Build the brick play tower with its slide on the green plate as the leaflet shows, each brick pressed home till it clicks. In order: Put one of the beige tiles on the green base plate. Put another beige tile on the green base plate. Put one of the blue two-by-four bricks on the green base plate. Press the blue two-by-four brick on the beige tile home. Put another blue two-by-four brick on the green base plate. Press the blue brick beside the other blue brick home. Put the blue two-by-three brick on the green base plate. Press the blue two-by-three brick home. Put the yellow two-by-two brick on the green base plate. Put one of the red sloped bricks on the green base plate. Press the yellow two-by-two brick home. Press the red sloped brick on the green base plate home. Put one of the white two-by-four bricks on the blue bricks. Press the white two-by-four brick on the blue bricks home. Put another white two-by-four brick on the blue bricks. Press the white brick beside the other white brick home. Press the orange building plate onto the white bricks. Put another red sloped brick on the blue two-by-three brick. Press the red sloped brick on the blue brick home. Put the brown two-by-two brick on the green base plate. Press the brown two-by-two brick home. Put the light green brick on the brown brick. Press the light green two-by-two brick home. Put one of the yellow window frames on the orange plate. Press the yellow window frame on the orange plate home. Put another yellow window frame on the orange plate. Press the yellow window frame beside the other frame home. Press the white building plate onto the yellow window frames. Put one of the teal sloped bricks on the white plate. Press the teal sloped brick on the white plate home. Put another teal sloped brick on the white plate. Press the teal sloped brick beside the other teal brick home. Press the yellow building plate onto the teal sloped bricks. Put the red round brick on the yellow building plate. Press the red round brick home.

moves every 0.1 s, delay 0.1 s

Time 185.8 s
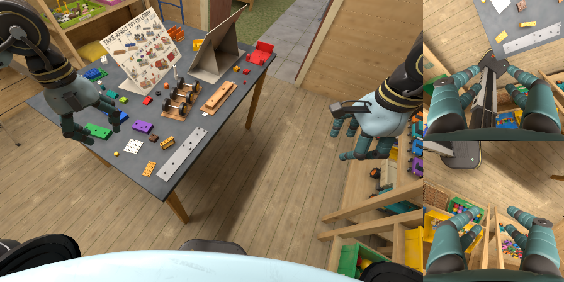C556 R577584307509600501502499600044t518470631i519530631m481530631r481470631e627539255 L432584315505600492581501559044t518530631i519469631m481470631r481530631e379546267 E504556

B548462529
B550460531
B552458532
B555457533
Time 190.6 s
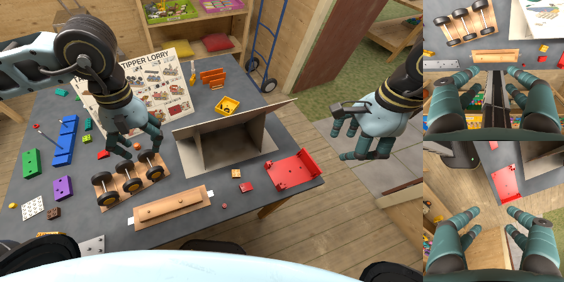C556 R577584306509600501502499600044t518470631i519530631m481530631r481470631e625539251 L463590305500600490598502521044t518530631i519470631m481470631r481530631e392543289 E504556

L564538489500532498500
L561543493501532498500
L557548497501532498500
L553553501501532498500
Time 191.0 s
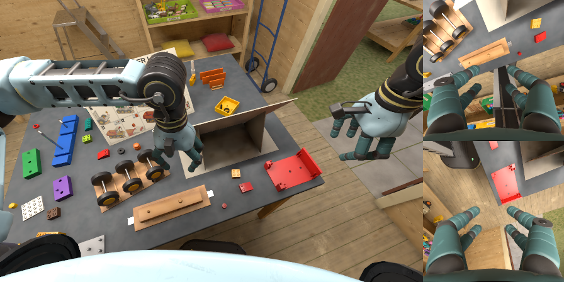C556 R577584306509600501502499600044t518470631i519530631m481530631r481470631e624539251 L484603302497599490599501484044t518530631i519470631m481470631r481530631e412549303 E504556

L549557505501533498500e554524517
L545559508501533498500
L542561511501533498500
L540561515501532498500
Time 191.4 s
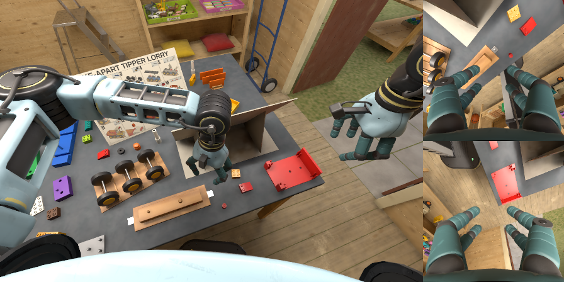C556 R576584306508600501502499600044t518470631i519530631m481530631r481470631e624539251 L501622304494599491586500448044t518530631i519470631m481470631r481530631e430557308 E504556

L538561518501532498500
L533556521501530498500
L526549523502526499500
L516537526502519499500
